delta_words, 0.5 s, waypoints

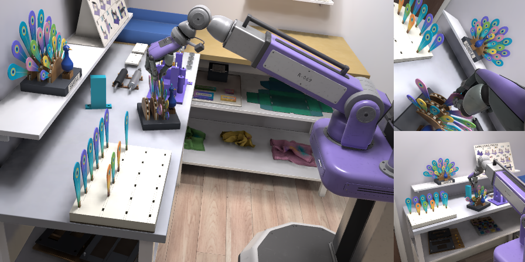R -68 550 1244, -6 98 19, -96 0 -29, 0, tips 15 42 122, 24 54 121, 6 54 122, -8 29 64, -17 31 56. Base. Camera 698, 5 51 86, 99 -11 0

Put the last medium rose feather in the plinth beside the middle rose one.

R left 1 down 12 away 2 cw 1t501513495i498494498m499493496r500500499l500500501 B500500500
